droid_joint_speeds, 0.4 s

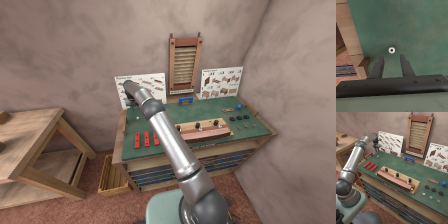R joints -21 63 2 41 -2 76 23, 702 263 111, -1 0 -100, -1 -100 0, 36. Torso joints 572. Base. Camera 14 135 718, 71 -14 -69, -19 -98 0

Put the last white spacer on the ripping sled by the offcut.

[-0.01, 0.11, 0.00, -0.07, 0.00, -0.04, 0.01, 0.67, 0.000, 0.000, 0.000, 0.000]
